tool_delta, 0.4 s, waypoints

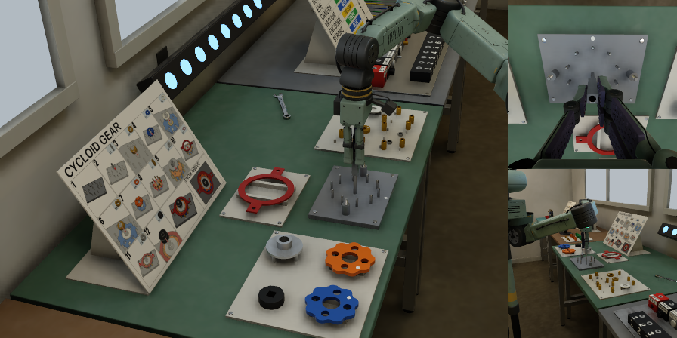R 181 802 1370, 0 100 0, -35 0 -94, 13. Base. Camera 912, -3 52 86, 100 6 0

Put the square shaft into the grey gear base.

R500500530500500500496 B500500500
